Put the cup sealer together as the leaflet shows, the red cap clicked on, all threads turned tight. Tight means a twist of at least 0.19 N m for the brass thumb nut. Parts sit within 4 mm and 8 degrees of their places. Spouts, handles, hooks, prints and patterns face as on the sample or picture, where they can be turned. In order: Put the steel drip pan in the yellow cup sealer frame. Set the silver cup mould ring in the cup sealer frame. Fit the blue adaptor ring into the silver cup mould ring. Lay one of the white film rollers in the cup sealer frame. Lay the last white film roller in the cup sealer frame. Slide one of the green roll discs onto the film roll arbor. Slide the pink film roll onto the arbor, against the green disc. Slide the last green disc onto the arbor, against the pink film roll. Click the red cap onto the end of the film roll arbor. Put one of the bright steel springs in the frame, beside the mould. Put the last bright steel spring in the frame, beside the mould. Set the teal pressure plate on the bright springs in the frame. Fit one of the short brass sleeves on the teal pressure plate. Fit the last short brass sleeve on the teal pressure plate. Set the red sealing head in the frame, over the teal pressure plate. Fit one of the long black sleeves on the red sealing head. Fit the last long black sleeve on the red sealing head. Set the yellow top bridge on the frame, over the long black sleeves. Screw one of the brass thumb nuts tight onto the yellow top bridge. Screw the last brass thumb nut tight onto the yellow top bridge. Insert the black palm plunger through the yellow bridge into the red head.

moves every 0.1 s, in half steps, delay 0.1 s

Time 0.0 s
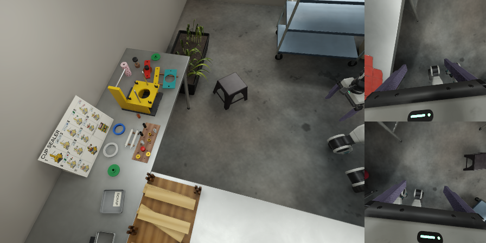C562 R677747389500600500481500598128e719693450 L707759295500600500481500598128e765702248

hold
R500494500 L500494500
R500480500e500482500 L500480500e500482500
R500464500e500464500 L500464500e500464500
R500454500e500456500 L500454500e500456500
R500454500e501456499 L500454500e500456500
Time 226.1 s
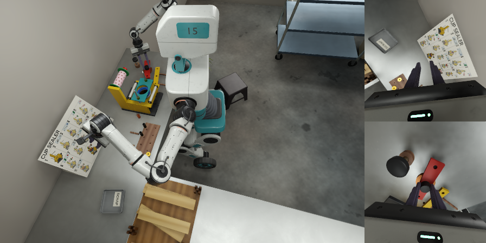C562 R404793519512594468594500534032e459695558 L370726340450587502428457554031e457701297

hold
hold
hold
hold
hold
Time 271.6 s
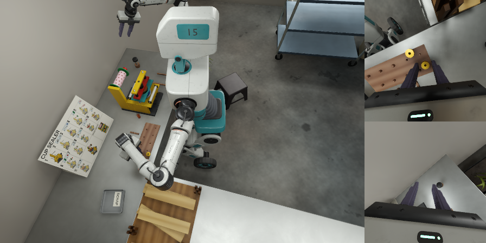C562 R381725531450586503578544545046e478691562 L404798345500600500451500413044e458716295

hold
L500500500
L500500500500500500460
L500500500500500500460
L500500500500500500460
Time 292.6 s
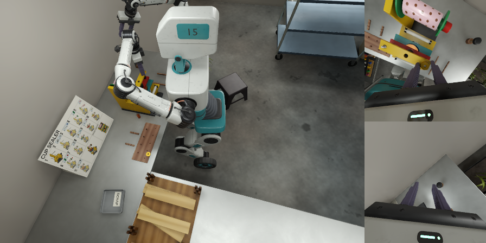C562 R381725531450586503578544545046e478691562 L415739463499600500449500586037e419676388

L500500500500392500500e513482502
L500500500501392501500
L499500499501392501500
R500500500 L501500499500392500500
L500500500500392500500
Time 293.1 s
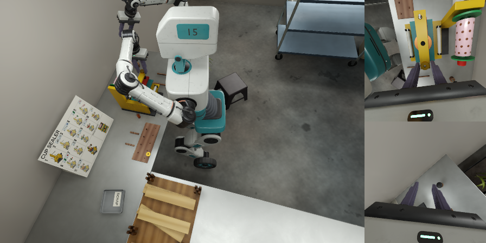C562 R381725531450586503578544545046e478691562 L415739462499600499400499501037e424670389

L500500500501392501500e528470504
L500500500501392501500
L500500500501392501500
L500500500500390500500
L500500500500390500500e535474511
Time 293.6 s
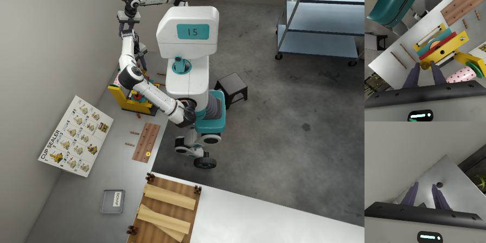C562 R381725531450586503578544545046e478691562 L415739462500600499440499420037e430664390

L500500500501392501500
L500500500501392501500
L500498500500392500500
L500498500500392500500e519488509
L500500500501394501500e511494503
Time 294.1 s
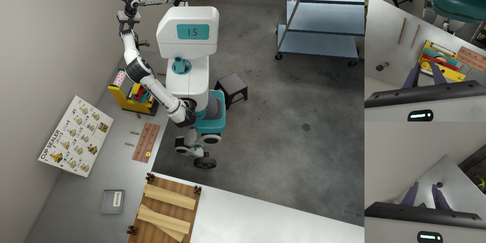C562 R381725531450586503578544545046e478691562 L415739463500600499547499412037e440657394

L500500500501408501500e501498499
L500500500500428500500
L500500500500458500500
hold
hold
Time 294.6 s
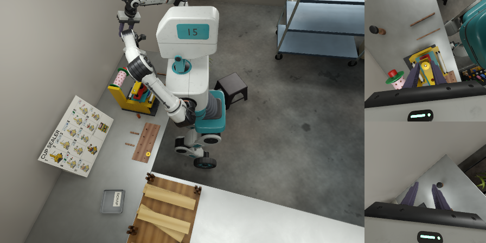C562 R381725531450586503578544545046e478691562 L415739463500600500587500450037e441656394

L500500500500502500463
hold
hold
hold
hold
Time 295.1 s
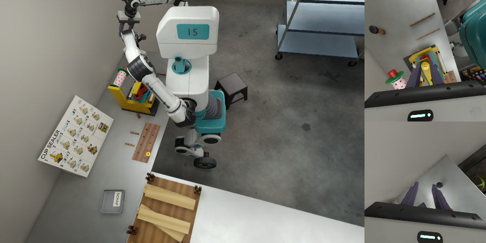C562 R381725531450586503578544545046e478691562 L415739462500600500586500449027e441656394

L500500500500500500500
L500500500500504500500
L500500500500530500500
L500500500500560500500
L500500500499584499500
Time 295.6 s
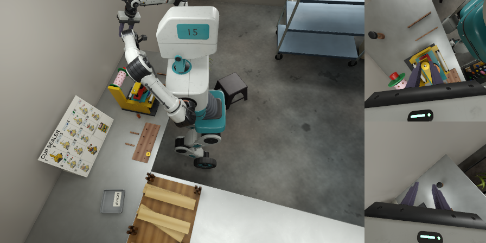C562 R381725531450586503578544545046e478691562 L415739462500600500572500431027e439657393

L500500500499600499500
L500500500499606499500
L500500500499608499500
L500500500499608499500
L500500500499608499500
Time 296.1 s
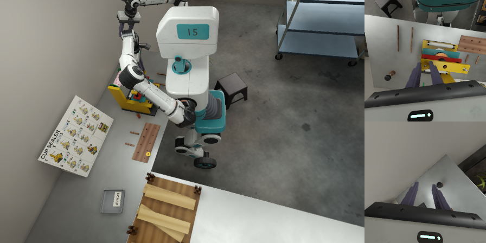C562 R381725531450586503578544545046e478691562 L415739462499600500481500402027e429664389

L500500500497608500500
L500500500497608500500e479524500
L500500500497608500500
L500500500497608500500
L500500500497608500500
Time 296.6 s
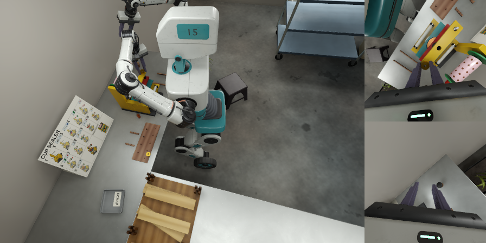C562 R381725531450586503578544545046e478691562 L415739463500600500410500456027e423670388

L500500500499608501500
L500500500499610501500
L500500500499610501500e489520502
L499500501499608501500
L499500501499608501500
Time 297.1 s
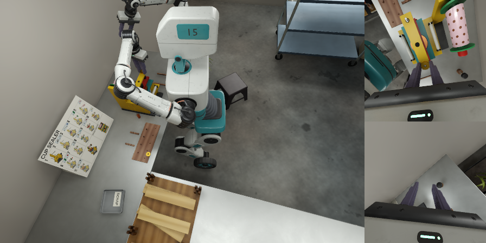C562 R381725531450586503578544545046e478691562 L415739462499600500422500563027e417679388

L499500501500608500500
L499500501500608500500
L499500501499608499500
L499500501499610499500
L499500501499610501500e494514505
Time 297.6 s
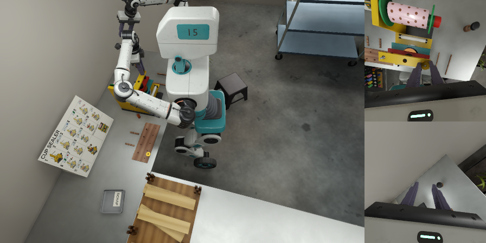C562 R381725530450586503578544545046e478691562 L415739462500600500515500599027e413686389

L499500501499608501500e500500503
L499500501499608501500e503494503
L499500501499606501500
L499500501499592501500
L499500501499574501500
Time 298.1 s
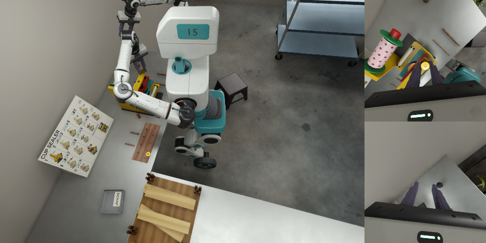C562 R381725531450586503578544545046e478691562 L415739462500600501590500543027e412689389

L499500501499542501500
hold
hold
L499500501499500501500
hold
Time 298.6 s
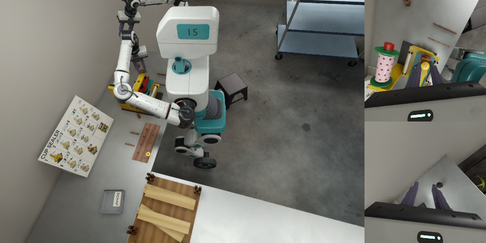C562 R381725531450586503578544545046e478691562 L415739462500600500597500525027e412690389

hold
hold
hold
hold
hold
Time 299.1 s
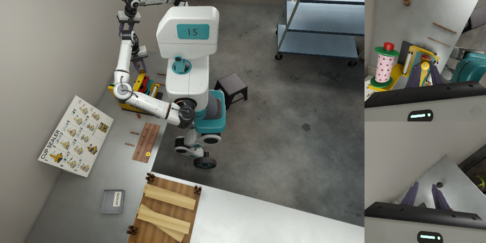C562 R381725531450586503578544545046e478691562 L415739462500600500597500525027e412690389

hold
hold
hold
hold
L499500501499498501510
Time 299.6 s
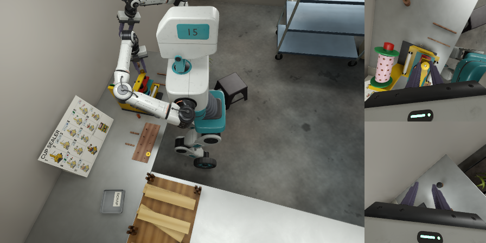C562 R381725531450586503578544545046e478691562 L415739462501600500597499525027e412690389

hold
hold
hold
hold
hold
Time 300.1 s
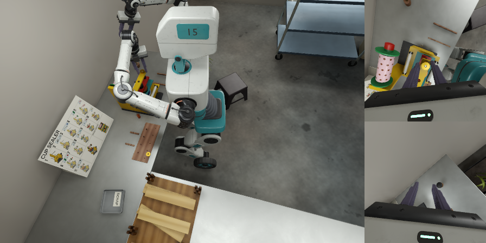C562 R381725531450586503578544545046e478691562 L415739463500600500597500525037e412689390

L501500499500498500500
L500500500500476500500
L500500500500446500500
L500502500501420501500e507480496
L500500500501402501500
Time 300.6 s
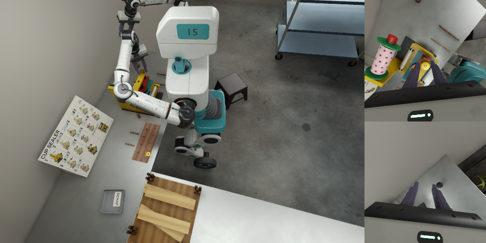C562 R381725531450586503578544545046e478691562 L415739463499600500581500559037e413687389

L500500500500394500500
L500500500500392500500
L500500500500392500500
L500500500503390500500e512472495
L500500500501390501500
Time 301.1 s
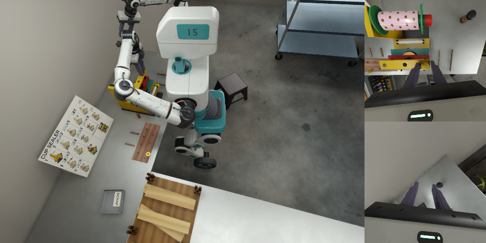C562 R381725531450586503578544545046e478691562 L415739463499600500492500600037e416681388

L500500500500392500500
L500500500501392499500
L500498500501392501500
L500500500501392501500e521470500
L500500500500392500500
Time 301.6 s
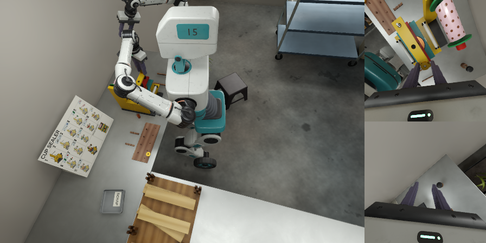C562 R381725531450586503578544545046e478691562 L415739463499600499415499553037e419676388

L500500500500392500500
L500500500501392501500
L501500499501390501500e525468501
L501500499501390501500
L500500500501392501500
